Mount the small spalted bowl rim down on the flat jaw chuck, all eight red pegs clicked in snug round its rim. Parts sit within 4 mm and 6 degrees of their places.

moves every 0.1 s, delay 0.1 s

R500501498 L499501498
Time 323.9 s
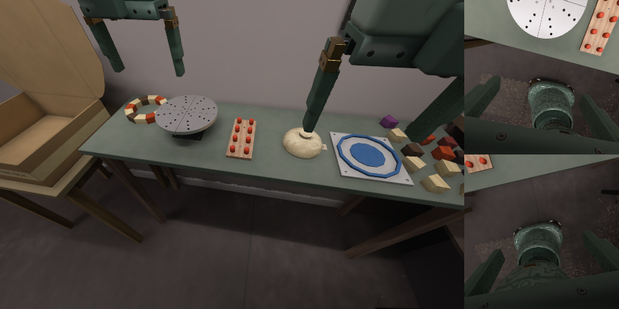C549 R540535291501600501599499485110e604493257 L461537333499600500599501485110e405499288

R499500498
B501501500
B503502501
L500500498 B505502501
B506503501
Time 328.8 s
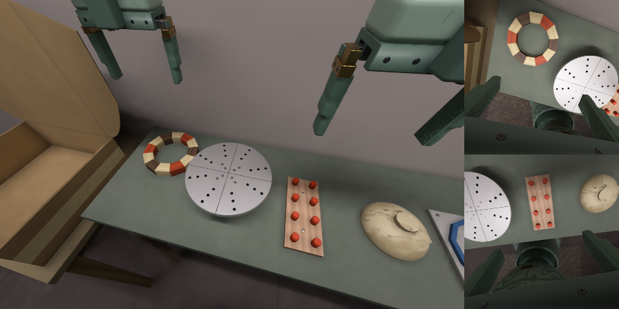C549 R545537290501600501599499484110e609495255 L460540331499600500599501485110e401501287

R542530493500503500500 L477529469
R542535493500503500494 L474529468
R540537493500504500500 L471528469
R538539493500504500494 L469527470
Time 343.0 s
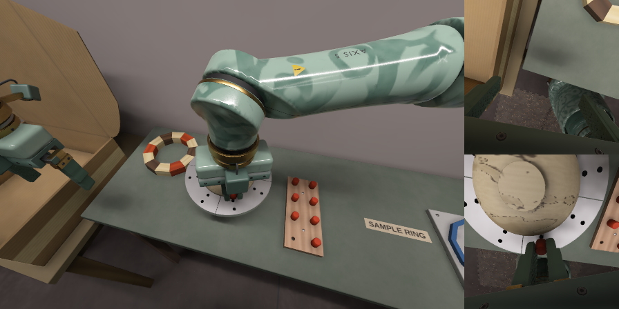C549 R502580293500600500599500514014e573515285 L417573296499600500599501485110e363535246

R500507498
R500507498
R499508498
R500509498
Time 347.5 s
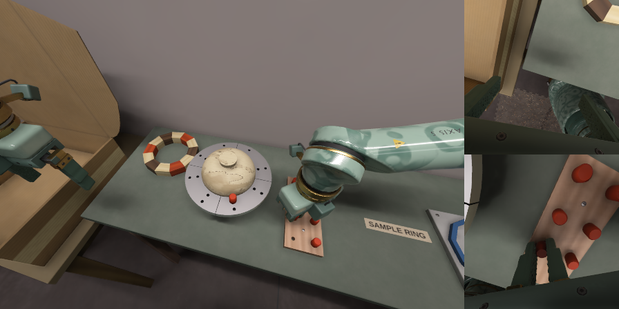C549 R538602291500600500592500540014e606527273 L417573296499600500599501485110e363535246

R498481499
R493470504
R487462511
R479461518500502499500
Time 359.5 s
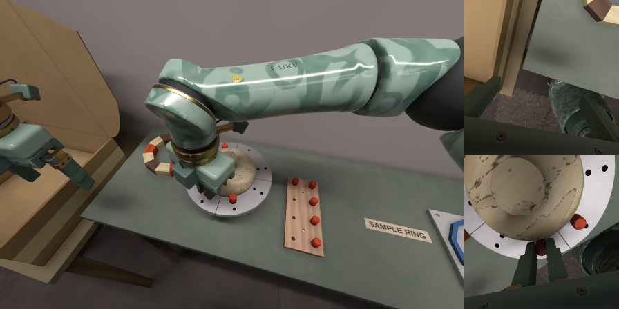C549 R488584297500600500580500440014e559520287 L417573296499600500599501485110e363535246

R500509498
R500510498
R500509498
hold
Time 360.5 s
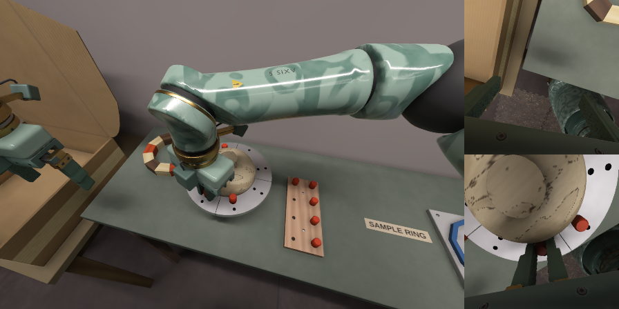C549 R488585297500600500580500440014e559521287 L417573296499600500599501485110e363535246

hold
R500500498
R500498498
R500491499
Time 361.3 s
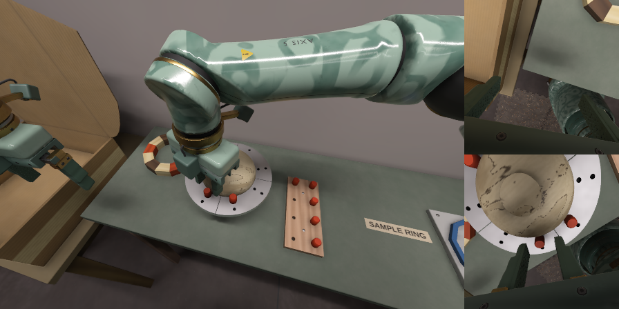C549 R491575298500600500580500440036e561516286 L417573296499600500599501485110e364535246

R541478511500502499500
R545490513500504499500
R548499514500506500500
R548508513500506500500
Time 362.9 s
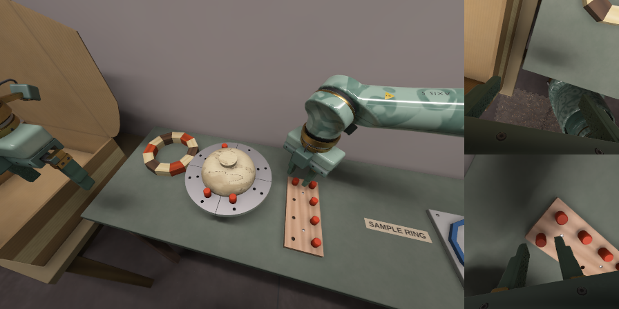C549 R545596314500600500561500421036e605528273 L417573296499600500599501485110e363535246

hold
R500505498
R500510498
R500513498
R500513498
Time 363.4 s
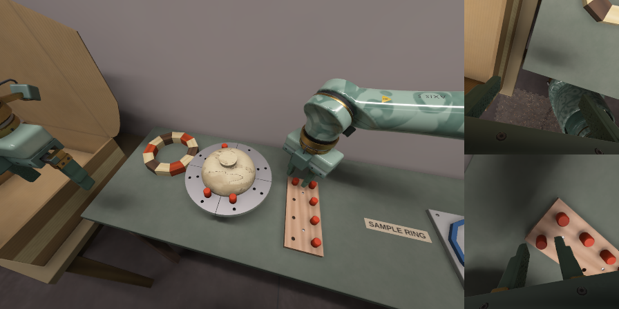C549 R545598315500600500562500421036e605529274 L417573296499600500599501485110e363535246

R500509499
R500504499
hold
R500501498500500501464
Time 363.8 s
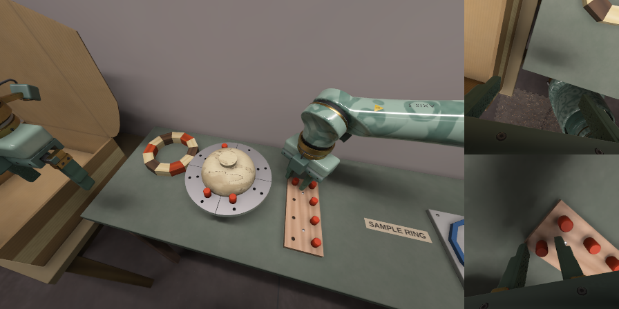C549 R545602315500600500562500421036e605531274 L417573296499600500599501485110e363535246

hold
hold
hold
R499499498
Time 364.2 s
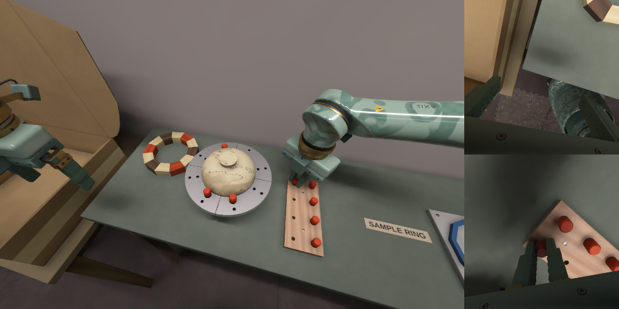C549 R545602315500600500562500421014e605531274 L417573296499600500599501485110e363535246

R499491498
R497480499
R489470503500498499500
R479463506500495499500
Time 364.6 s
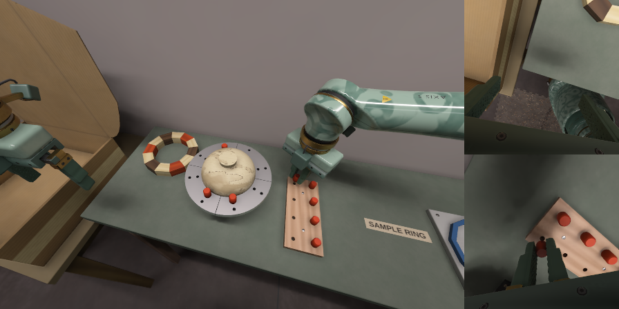C549 R544596315500600500562501421014e605529273 L417573296499600500599501485110e363535246

R470462510500493500500
R463465512500490501500
R459472513500489500500
R457479513500489500500
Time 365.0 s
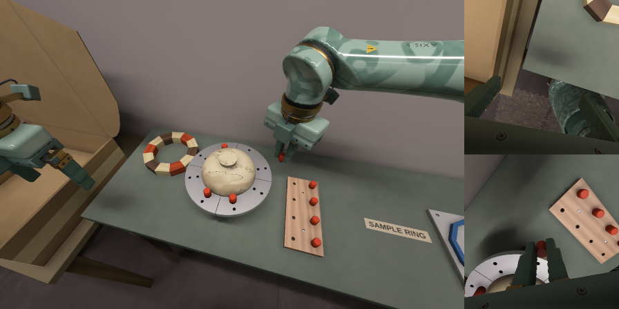C549 R530580320500600500571500430014e594519279 L417573296499600500599501485110e363535246

R459491513500491501500
R463502511500492501500
R474510507
R486511504
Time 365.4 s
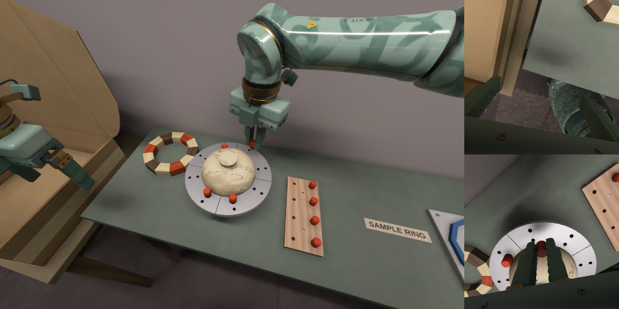C549 R513577326500600499580499440014e576516284 L417573296499600500599501485110e363535246

R495508501
R499504498501500500500
hold
hold
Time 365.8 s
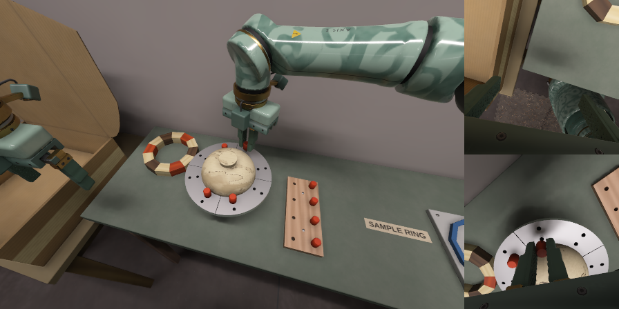C549 R511579327500600500580500440014e572518286 L417573296499600500599501485110e363535246

hold
R500501498
hold
hold
R501501498
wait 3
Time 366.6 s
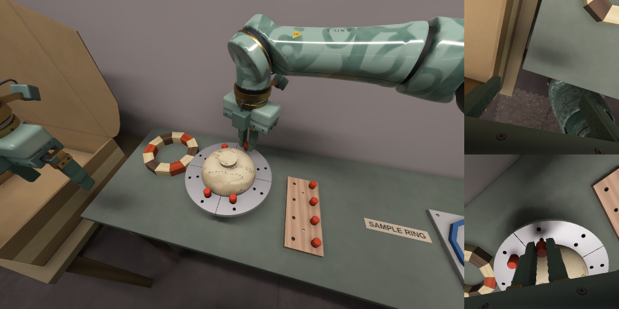C549 R511580327500600500580500440014e572518286 L417573296499600500599501485110e363535246

R499505497
R498509496
R499510497
R500508498
R500507498
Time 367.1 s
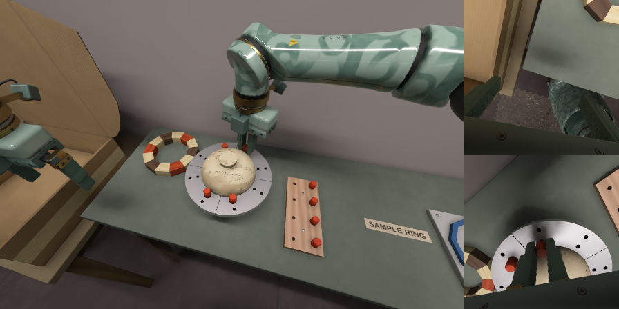C549 R510582327500600500580500440014e572520286 L417573296499600500599501485110e363535246

R500508497
R500510498
R500511498
R500511498
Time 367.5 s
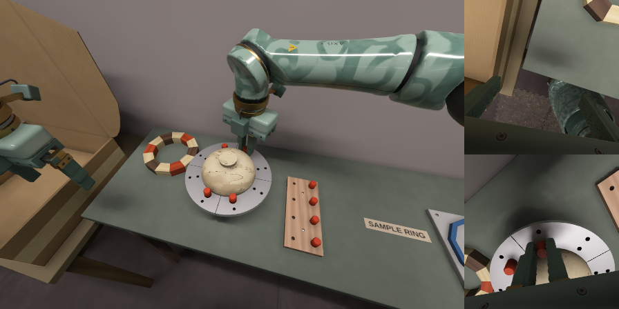C549 R510584327500600501580500440014e572521286 L417573296499600500599501485110e363536246

hold
hold
hold
R500505498
R500502498499500500522
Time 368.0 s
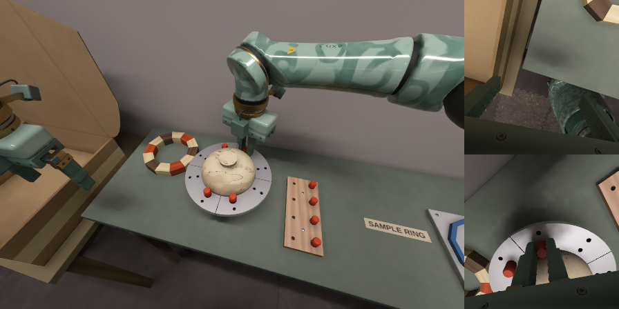C549 R510585327500600500580500440014e572521287 L417573296499600500599501485110e363536246

R500501498
hold
hold
R500498497
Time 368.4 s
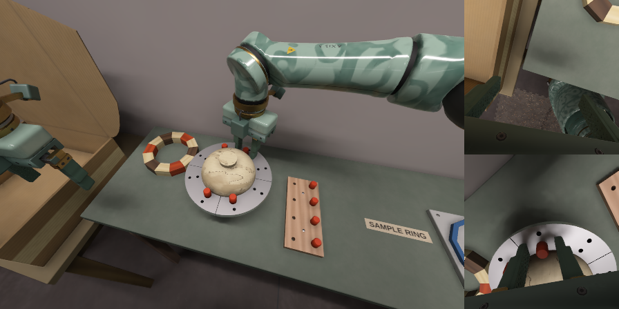C549 R510585327500600499580499440036e572521286 L417573296499600500599501485110e363535246

R500490498
R502480496
R509473486
R517471474
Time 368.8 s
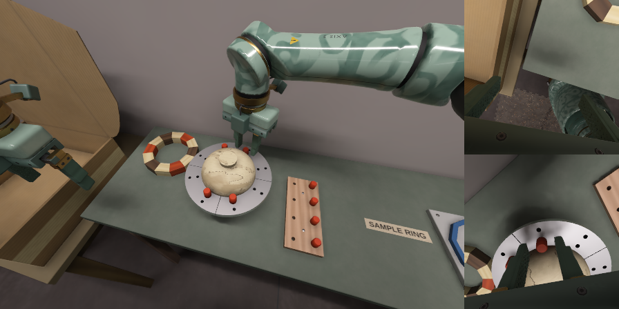C549 R511580326500600500580500440036e573518285 L417573296499600500599501485110e363535246

R524482464500503500500
R529497457500506500500
R531509455500509500500
R531515454499511499500e538518488
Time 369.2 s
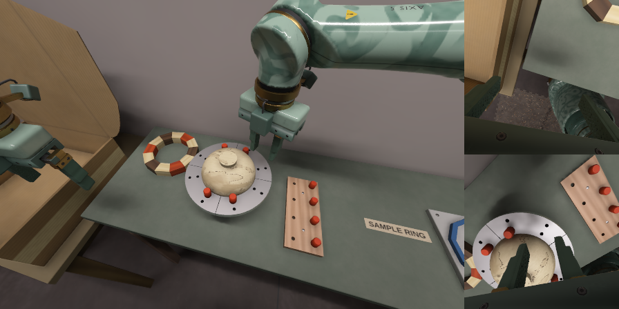C549 R520572313500600501577501437036e587513280 L417573296499600500599501485110e363535246

R529519455499511499500
R528523456499511500500
R528527457499511500500
R527529459499511499500
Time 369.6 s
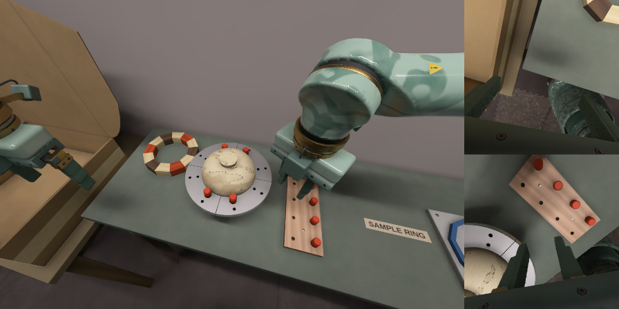C549 R533580295499600501566501425036e603519273 L417574296499600500599501485110e363535246

R523529464499511499500
R519528469499510500500
R514522477499506500500
R508515485499503499500
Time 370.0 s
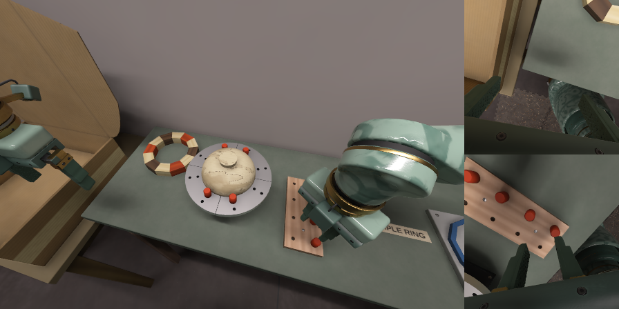C549 R544592280500600501553501415036e615527265 L417574296499600500599501485110e363535246

R503508492
R500503497500500500500
hold
hold
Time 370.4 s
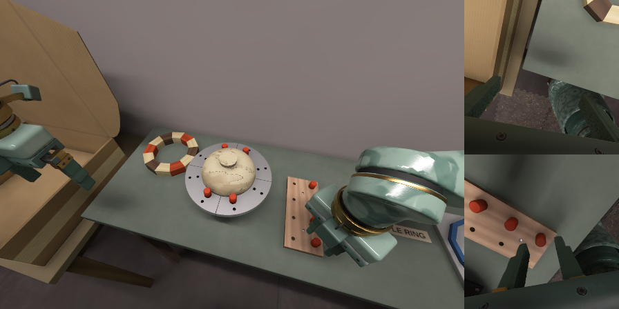C549 R546596276500600500551500414036e617530263 L417574296499600500599501485110e363535246

R499501498
hold
R499503498
R499508499
R498512499
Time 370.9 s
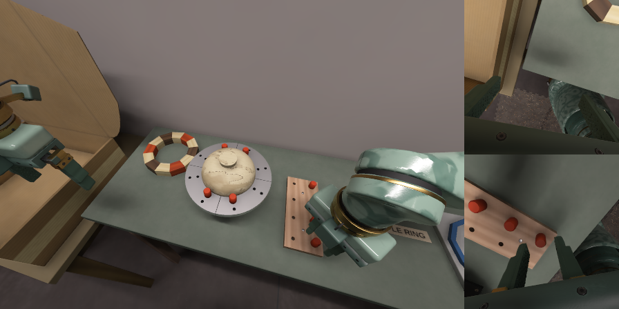C549 R546597276500600500551500414036e617530264 L417574296499600500599501485110e363535246

R498513498
R499511498
R499507498
R499504498
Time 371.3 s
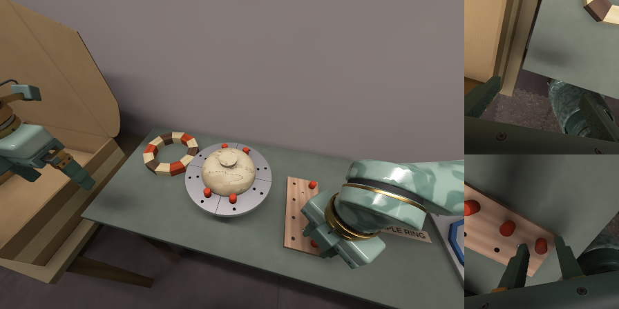C549 R546602276500600500551500414036e616533264 L417574296499600500599501485110e363535246

hold
hold
R500500499500500500464
hold
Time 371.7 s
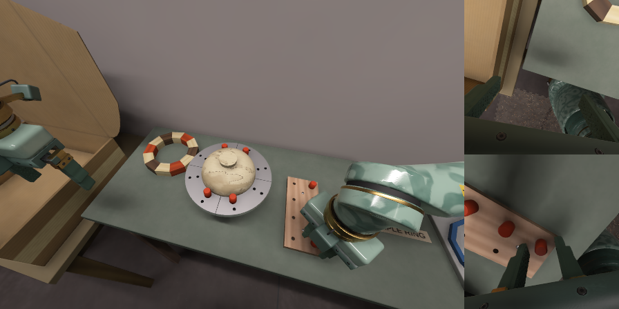C549 R546603276500600500551500414035e616534265 L417574296499600500599501485110e363535246

hold
hold
R499499498
R498491498
R495482500
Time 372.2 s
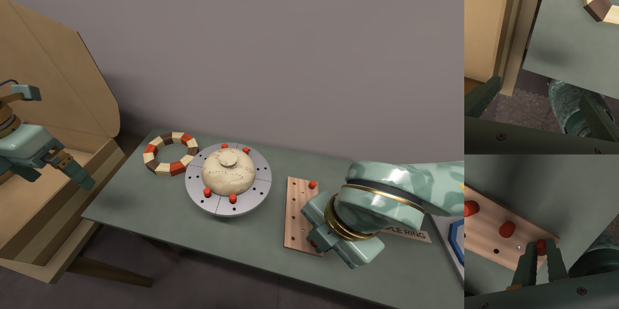C549 R546602276500600500551500414014e616534264 L417574296499600500599501485110e363535246

R483475507
R470471514
R463470517500502500500
R462470517500504500500
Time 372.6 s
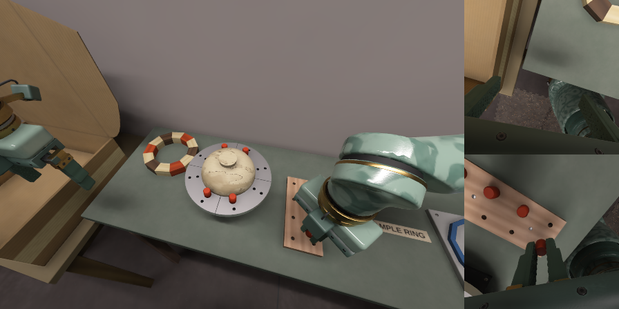C549 R539592280500600500551500414014e610528270 L417573296499600500599501485110e363535246

R461470517500506500500
R460471518500508501500
R458472519500510501500
R458474520501510500500
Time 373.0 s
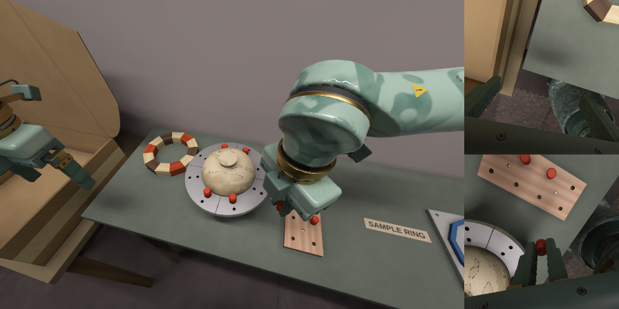C549 R522579288500600499543499410014e594520279 L417574296499600500599501485110e363535246

R458476520501510500500
R457478520500510501500
R456483521500510501500
R454489522501510500500
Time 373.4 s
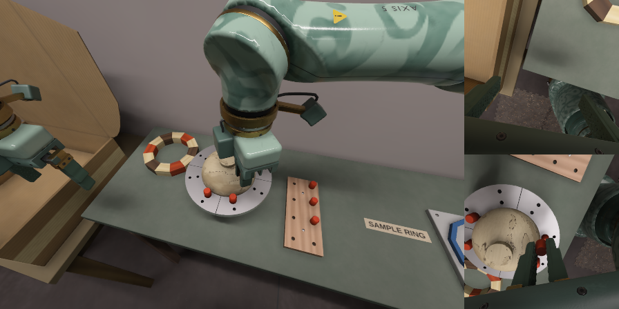C549 R504567297500600499529499404014e575513284 L417574296499600500599501485110e363535246

R455501521501509500500
R459515519501507501500
R470528514501505501500
R483535508
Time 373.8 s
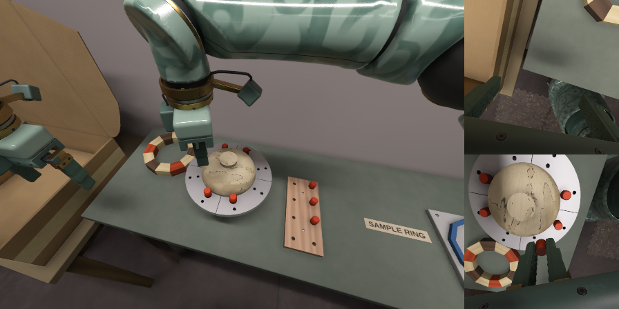C549 R485567307500600499516499401014e554513285 L417574296499600500599501485110e364535246

R493532503
R499523500
R501512498
hold
